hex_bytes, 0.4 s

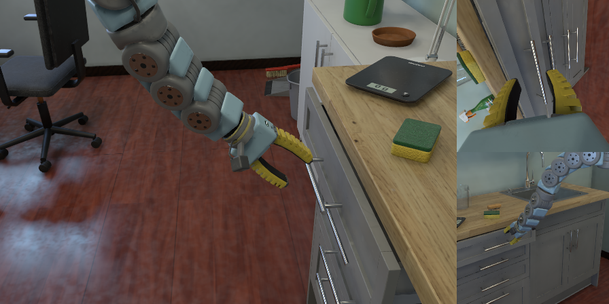R 115 508 725, 75 66 2, -66 75 -6, 51. Base. Camera 601, -2 54 84, 100 3 0

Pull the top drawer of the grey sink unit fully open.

7E88469A09487D281E733800800800
